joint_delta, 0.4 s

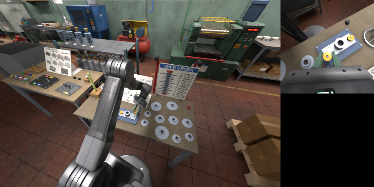R joints 82 62 69 14 83 19, 117 -466 80, 17 56 -81, 96 -29 0, 29. Torso joints 459. Base. Head -62 45. Camera -133 -76 763, 33 -63 -71, -89 -46 0

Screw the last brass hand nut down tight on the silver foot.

R496496518503486500471 B500500500
